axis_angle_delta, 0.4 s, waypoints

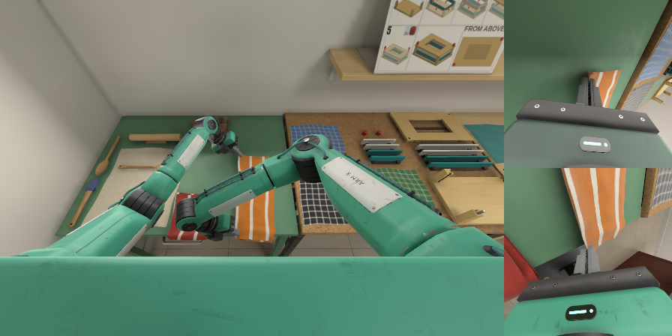R 329 60 812, -1 -57 -82, 0 -82 57, 3. L 685 62 810, -1 -57 -82, 1 -82 57, 3. Base. Head 0 55. Camera 128 2 1506, 57 0 -82, 0 -100 0

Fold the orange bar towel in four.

right position: 0.0 0.0 0.0; gripper: 0.4
left position: 0.0 -0.1 0.1; gripper: 0.5
base: 0.0 0.0 0.0
head: 0.0 -0.2
